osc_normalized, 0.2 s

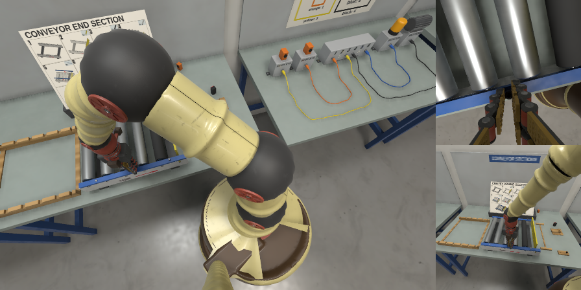R 466 249 109, 0 0 -100, -56 -83 0, 10. Base. Camera 25 155 905, 34 -28 -90, -62 -78 0

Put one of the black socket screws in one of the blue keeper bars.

[0.002, -0.001, -0.001, -0.002, -0.001, -0.677, 1.00, 0.000, 0.000, 0.000]
